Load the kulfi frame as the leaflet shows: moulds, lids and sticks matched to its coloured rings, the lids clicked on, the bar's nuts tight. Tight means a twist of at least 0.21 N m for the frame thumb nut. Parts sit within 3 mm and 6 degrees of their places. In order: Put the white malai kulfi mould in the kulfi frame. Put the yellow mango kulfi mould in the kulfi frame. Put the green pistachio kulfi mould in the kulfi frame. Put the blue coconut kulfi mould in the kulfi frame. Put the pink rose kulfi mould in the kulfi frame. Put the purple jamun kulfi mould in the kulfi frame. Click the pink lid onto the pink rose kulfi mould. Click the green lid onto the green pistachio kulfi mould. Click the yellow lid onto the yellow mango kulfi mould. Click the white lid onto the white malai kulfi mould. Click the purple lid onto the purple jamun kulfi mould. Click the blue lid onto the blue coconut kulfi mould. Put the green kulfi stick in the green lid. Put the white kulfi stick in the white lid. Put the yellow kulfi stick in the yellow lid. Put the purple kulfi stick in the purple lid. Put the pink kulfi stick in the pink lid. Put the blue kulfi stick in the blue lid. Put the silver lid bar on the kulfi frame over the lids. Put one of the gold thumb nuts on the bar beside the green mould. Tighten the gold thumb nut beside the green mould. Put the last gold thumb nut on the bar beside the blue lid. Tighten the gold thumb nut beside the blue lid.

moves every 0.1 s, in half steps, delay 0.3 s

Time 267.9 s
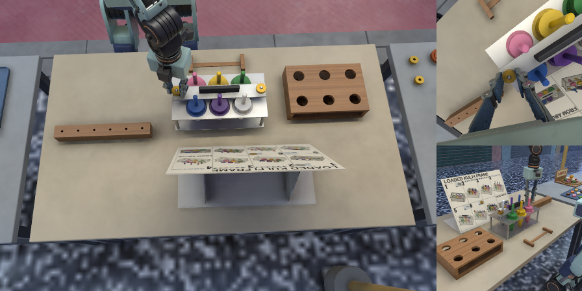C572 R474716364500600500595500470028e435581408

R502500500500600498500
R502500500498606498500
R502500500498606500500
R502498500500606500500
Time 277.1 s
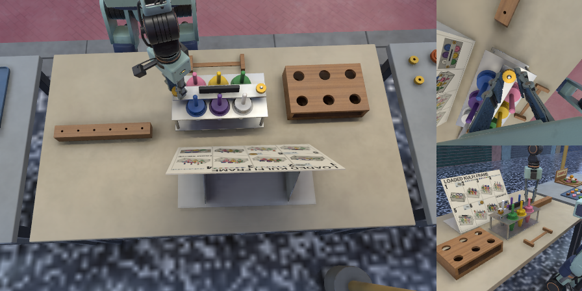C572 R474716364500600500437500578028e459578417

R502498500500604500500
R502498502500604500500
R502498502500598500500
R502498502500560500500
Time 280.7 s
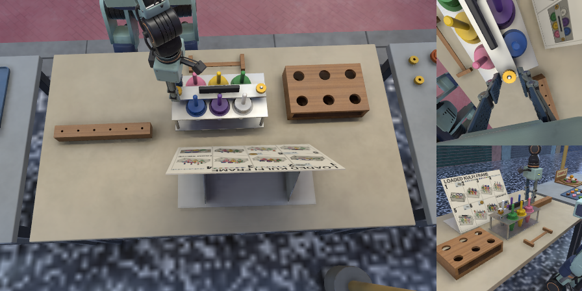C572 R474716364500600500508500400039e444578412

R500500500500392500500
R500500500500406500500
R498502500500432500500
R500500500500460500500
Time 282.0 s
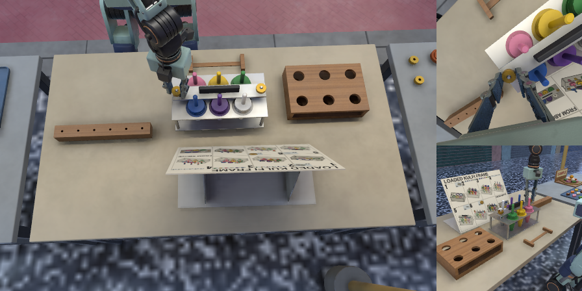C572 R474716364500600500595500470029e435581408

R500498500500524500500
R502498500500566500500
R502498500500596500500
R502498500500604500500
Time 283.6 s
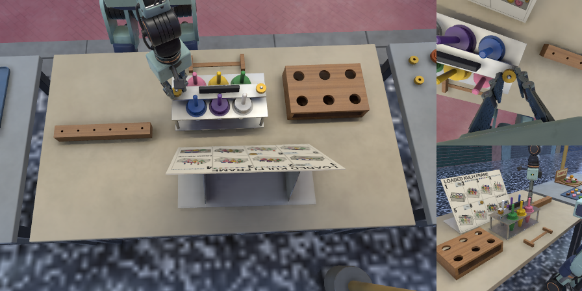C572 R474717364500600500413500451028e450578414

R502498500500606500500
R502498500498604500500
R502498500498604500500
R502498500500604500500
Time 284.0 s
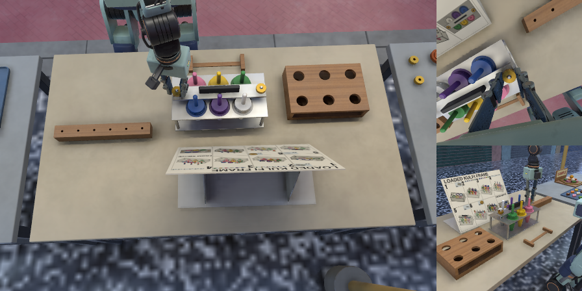C572 R474717364500600500404500528028e455578416

R502498500500606500500
R502498500500604500500
R502498500500604500500
R502498500500606500500
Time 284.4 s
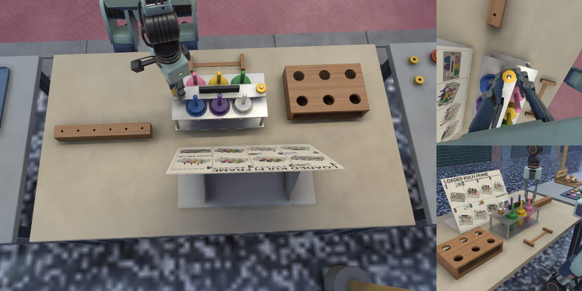C572 R474717364500600500462500593028e461578418

R502498500500608500500
R500498502500608500500
R500498502500584500500
R500500504500542500500
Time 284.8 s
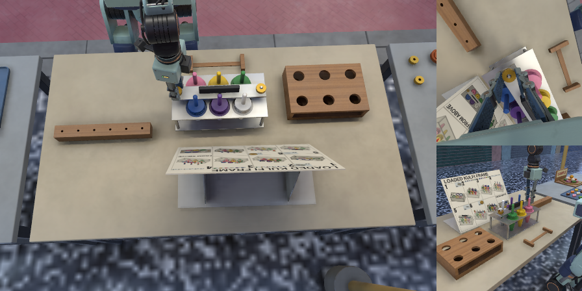C572 R474716363500600500539500592029e467579420

R500500504
hold
hold
R500500504502500500514
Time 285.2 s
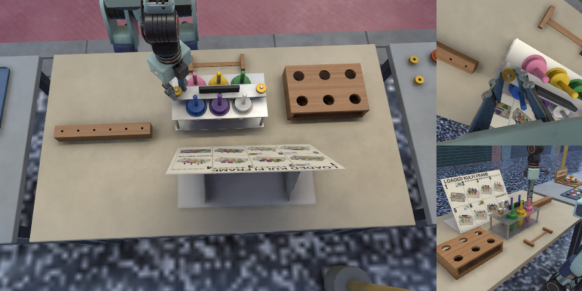C572 R474716363500600499570501572029e469579421

R500500504502500500511
hold
hold
hold
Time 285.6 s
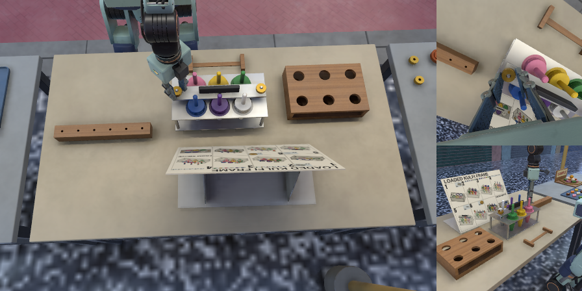C572 R474716363500600500570500571035e469579421

hold
R498488500
R498470502
R498446506
R497434510
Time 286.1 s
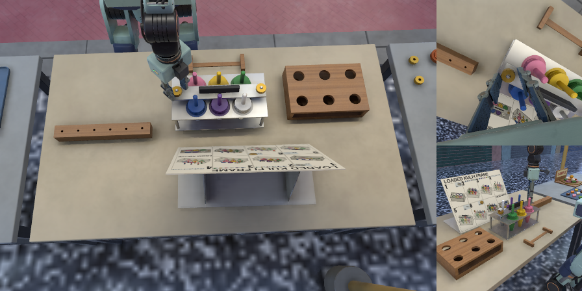C572 R474716364500600500570500571040e469579421

R497456508e493486535
Re524500518
Re539510509
Re541512511
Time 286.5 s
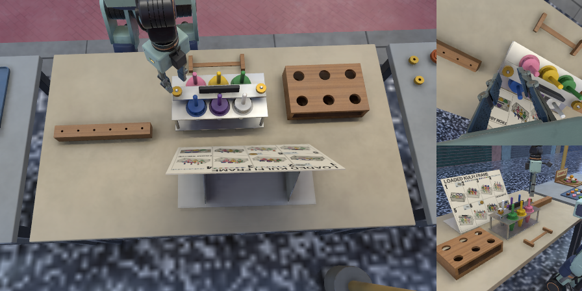C572 R474704365500600499570500571040e464575428

Re543512511
Re545514510
R500502500e549518512
R500502502e553522512
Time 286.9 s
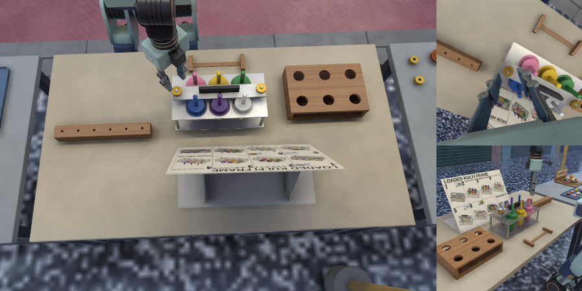C572 R473704365500600500570500572040e470576432

Re555526512
R500502500500502500500e557532512
Re559536511
R498494504500500500530e555534516
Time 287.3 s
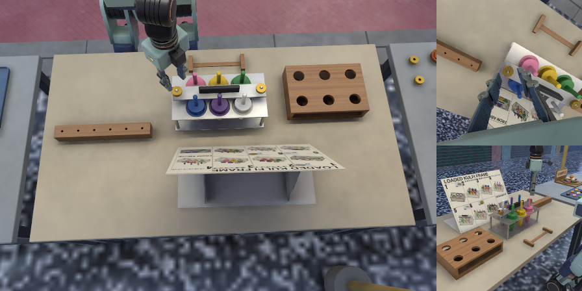C572 R473704365500600500570500572040e481579434

R490466525e517502541
R482436550e475472570
R475424564502500500500e457464586
R475430566e479484586
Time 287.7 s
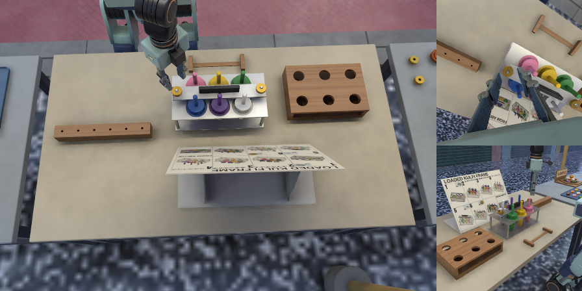C572 R473703366500600499570501571042e493586437

R482448550e513508565
R488468531e529520538
R493486515e521516514
hold
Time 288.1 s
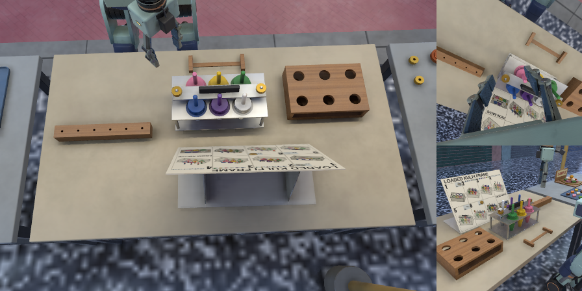C572 R468686380501600499570501571070e489582458

hold
hold
hold
hold
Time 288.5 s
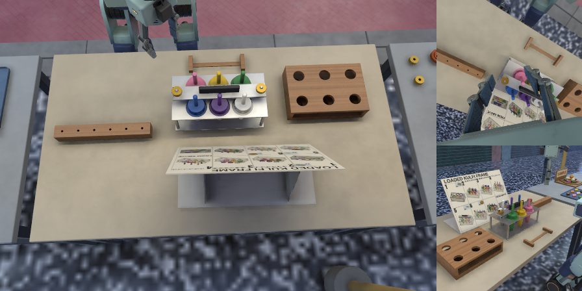C572 R468684382500600499570500571070e492584460

hold
hold
hold
hold
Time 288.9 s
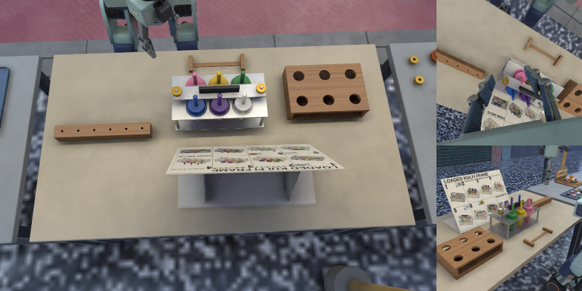C572 R468684382500600500570500571070e492584460

hold
hold
hold
hold
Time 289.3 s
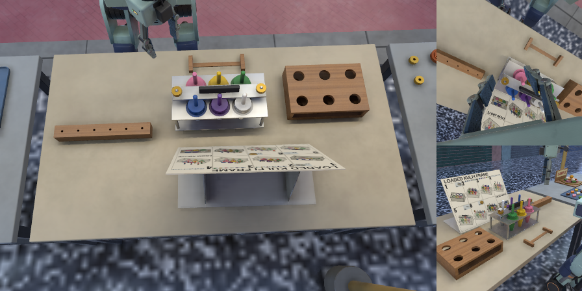C572 R468684382500600500570500571070e492584460

done
